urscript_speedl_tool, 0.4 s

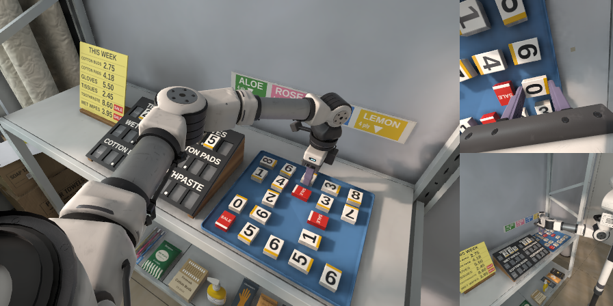R 249 539 525, -1 100 0, 56 0 83, 45. Base. Camera 567, 2 66 75, 100 -2 0

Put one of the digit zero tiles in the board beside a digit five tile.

speedl(in_tool([0.081, -0.042, -0.116, -0.08, 0.04, 1.04]), a=5)
rq_move(165)
set_base([0.000, 0.000, 0.000])
